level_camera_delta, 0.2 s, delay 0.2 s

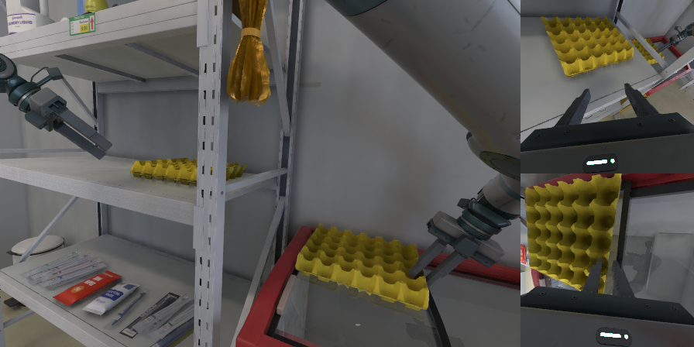R 427 318 557, -31 89 33, 81 43 -39, 24. L -426 50 640, 69 65 32, 64 -34 -69, 82. Camera 1112, 1 14 99, 100 -6 0

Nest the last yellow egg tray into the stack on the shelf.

R499504501500500500496 L500500500
